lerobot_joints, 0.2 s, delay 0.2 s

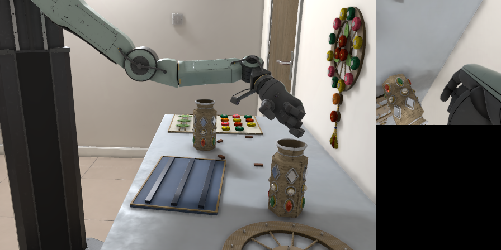R joints -58 45 49 -61 -71 -38, 652 476 174, 73 -68 -12, 52 65 -55, 31, tips 21 22 131, 21 91 132, 8 52 90, -13 48 79. Torso joints 644. Camera 1261 -188 431, -82 50 -29, 52 85 1
{"j1.pos": -57.8, "j2.pos": 45.4, "j3.pos": 48.7, "j4.pos": -61.4, "j5.pos": -71.4, "j6.pos": -38.1, "grip.pos": 27, "thumb_x.pos": 21.3, "thumb_y.pos": 21.6, "thumb_z.pos": 130.6, "index_x.pos": 21.5, "index_y.pos": 90.7, "index_z.pos": 131.9, "middle_x.pos": 7.6, "middle_y.pos": 52.2, "middle_z.pos": 89.9, "ring_x.pos": -13.5, "ring_y.pos": 48.4, "ring_z.pos": 79.3, "t1.pos": 643.7}

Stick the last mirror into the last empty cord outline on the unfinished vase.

{"done": true}
